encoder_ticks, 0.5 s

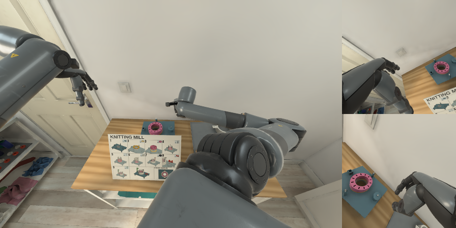R joints -50 58 32 134 32 -72 66, 343 -550 1114, 0 -2 -100, 64 -77 2, 9, tips 17 28 123, 25 64 125, 6 44 75, -13 40 66. L joints 94 8 -53 64 68 -74 23, 604 -232 1330, 0 1 -100, -65 76 0, 96, tips 17 13 122, 29 -106 123, 6 -107 125, -18 -107 121. Torso joints 826. Base. Head -58 42. Camera 95 -71 1587, 39 -63 -67, -85 -53 0
1483,2711,2409,3575,2411,1230,2802,9,17,28,123,25,64,125,6,44,75,-13,40,66,3123,2136,1450,2772,2818,1202,2309,96,17,13,122,29,-106,123,6,-107,125,-18,-107,121,826,0,0,2048,1388,2527

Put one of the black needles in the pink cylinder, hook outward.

1469,2461,2318,3575,2160,1056,3043,8,17,29,124,25,63,125,6,44,75,-13,40,66,3124,2135,1450,2771,2818,1202,2308,96,17,13,122,29,-106,123,6,-107,125,-18,-107,121,825,0,0,2048,1388,2527
